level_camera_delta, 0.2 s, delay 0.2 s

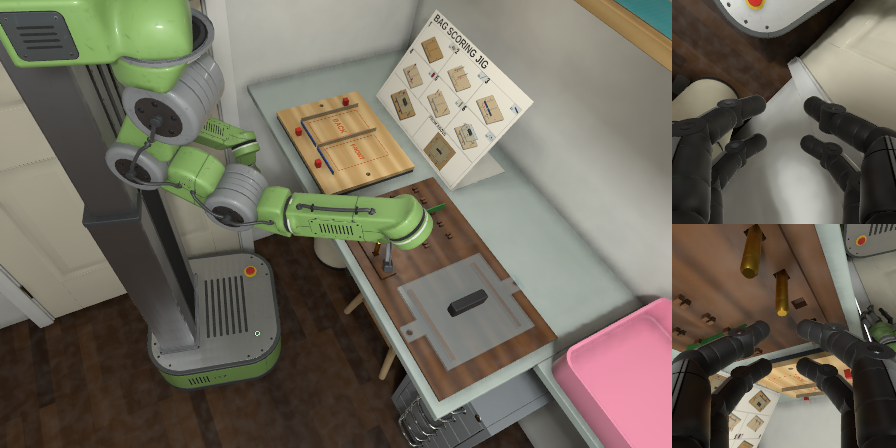R 171 837 587, 1 85 52, -100 0 2, 20, tips 18 -18 146, 18 18 146, -18 18 147, -18 -19 147. L -198 1216 990, -5 99 13, -93 -9 36, 29, tips 18 23 147, 18 -22 147, -18 -22 147, -18 23 147. Base. Camera 1817, 7 81 58, 100 -8 0

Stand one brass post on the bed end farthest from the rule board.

R500502502500500500501t500499500i500500500m500500500r500500500 L500500500t500500500i500500500m500500500r500500500 B500500500
